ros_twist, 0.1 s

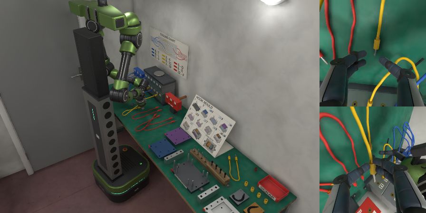R 218 -105 931, 43 61 -66, 14 68 72, 7, tips 0 -14 143, 12 8 145, -12 12 145. L 279 -33 882, 4 0 -100, 10 99 0, 28, tips 0 23 145, 12 -22 147, -12 -22 146. Base. Camera -859 -1530 2150, 55 61 -57, 74 -68 -1

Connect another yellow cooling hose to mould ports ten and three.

right_twist: {linear: {x: 0.000, y: 0.000, z: 0.000}, angular: {x: 0.00, y: 0.00, z: 0.00}}
right_gripper: {position: 0.000}
right_thumb: {thumb_x: 0.000, thumb_y: 0.000, thumb_z: 0.000}
right_index: {index_x: 0.000, index_y: 0.000, index_z: 0.000}
right_middle: {middle_x: 0.000, middle_y: 0.000, middle_z: 0.000}
left_twist: {linear: {x: -0.032, y: 0.013, z: -0.021}, angular: {x: 0.03, y: 0.09, z: 0.00}}
left_gripper: {position: 0.029}
left_thumb: {thumb_x: 0.000, thumb_y: 0.000, thumb_z: 0.000}
left_index: {index_x: 0.000, index_y: 0.000, index_z: 0.000}
left_middle: {middle_x: 0.000, middle_y: 0.000, middle_z: 0.000}
cmd_vel: {linear: {x: 0.000, y: 0.000}, angular: {z: 0.00}}
